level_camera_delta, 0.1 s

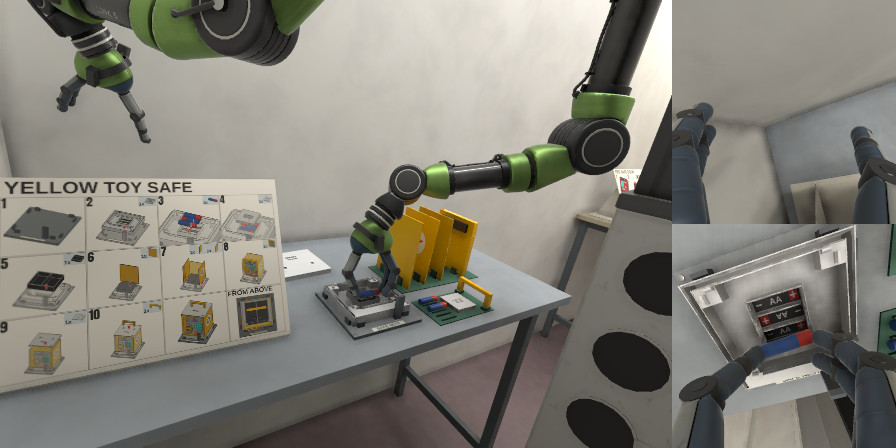R 109 361 649, 7 99 -8, 95 -4 30, 44, tips 0 -26 147, 12 35 149, -12 34 146. L -454 71 712, -36 80 47, 93 35 11, 126, tips 0 75 145, 12 -74 147, -12 -74 147. Base. Camera 410, 3 32 95, 99 -11 0

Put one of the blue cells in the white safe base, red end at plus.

R498503500501500498485t500507498i500490499m500501500 L500500500500500500500 B500500500
